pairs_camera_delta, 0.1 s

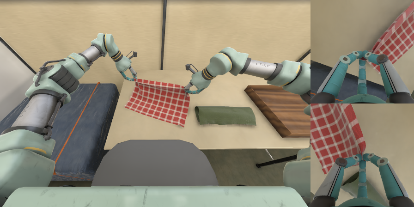R 192 -78 602, -28 34 90, 90 -23 36, 3, tips 0 -9 147, 8 5 147, -8 6 147. L -137 -168 679, 42 53 74, 77 21 -60, 0, tips 0 8 148, 3 -3 147, -11 -6 147. Base. Head 0 50. Camera 528, 0 -64 -77

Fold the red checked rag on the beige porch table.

R: position x=+1 y=-1 z=+2 rotation rx=+0.3 ry=+0.1 rz=+0.0 grip=-3 thumb thumb_x=+0 thumb_y=+13 thumb_z=-7 index index_x=-17 index_y=-9 index_z=-10 middle middle_x=+16 middle_y=-11 middle_z=-10 | L: position x=+0 y=-1 z=+2 rotation rx=+0.4 ry=+0.0 rz=+0.0 grip=+3 thumb thumb_x=+0 thumb_y=-14 thumb_z=-8 index index_x=-16 index_y=+9 index_z=-11 middle middle_x=+17 middle_y=+10 middle_z=-10 | base forward=+0 left=+0 turn_left=+0.0
